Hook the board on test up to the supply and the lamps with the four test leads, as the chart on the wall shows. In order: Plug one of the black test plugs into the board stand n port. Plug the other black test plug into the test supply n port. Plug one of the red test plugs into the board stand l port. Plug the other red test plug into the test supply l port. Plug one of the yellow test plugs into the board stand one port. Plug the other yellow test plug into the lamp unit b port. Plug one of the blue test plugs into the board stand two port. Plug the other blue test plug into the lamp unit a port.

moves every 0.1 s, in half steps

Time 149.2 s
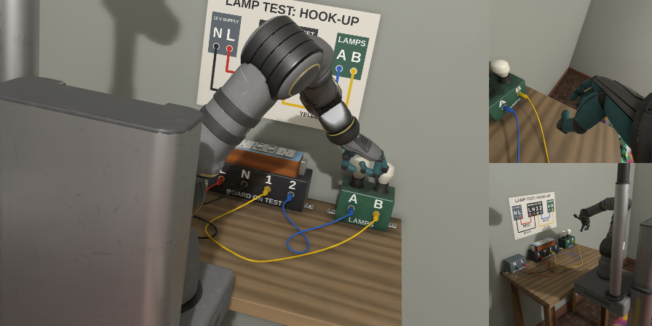C521 R574601521510590542595503470014t514521590i514558591m506537562e517533438

hold
hold
hold
hold
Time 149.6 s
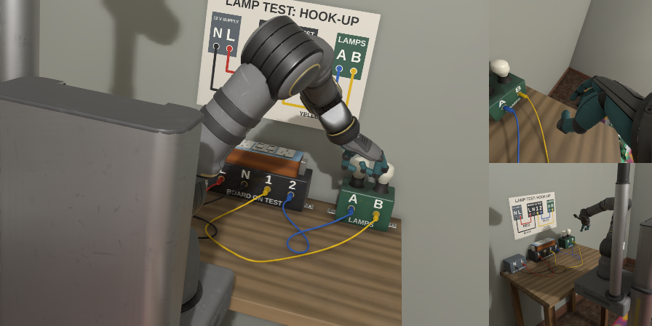C521 R574601521510590542595504470014t514521590i514558591m506537562e517533438

hold
hold
hold
hold
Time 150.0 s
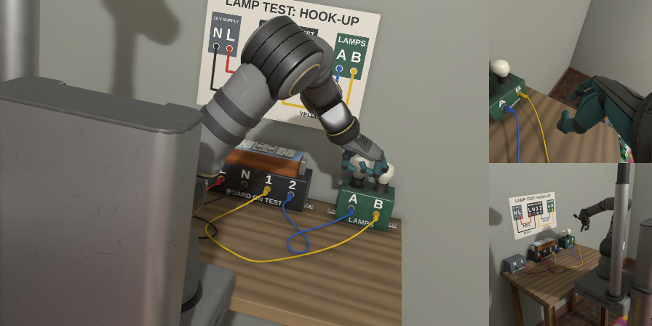C521 R574601521510590542595504470014t514521590i514558591m506537562e517533438

done
